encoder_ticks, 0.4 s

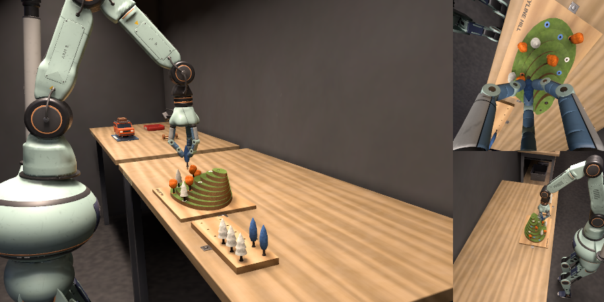R joints 8 10 123 0 41 -4, 375 -53 151, 0 -1 -100, 100 -7 0, 13, tips 0 -14 146, 13 7 146, -12 7 146. Torso joints 305. Base. Camera 0 -1280 397, 38 91 -19, 92 -39 -4
2134,2166,3452,2051,2509,2004,13,0,-14,146,13,7,146,-12,7,146,305,0,0,2048

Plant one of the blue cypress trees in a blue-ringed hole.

1962,2192,3471,2035,2466,2188,0,0,-5,141,1,1,139,0,0,138,305,0,0,2048
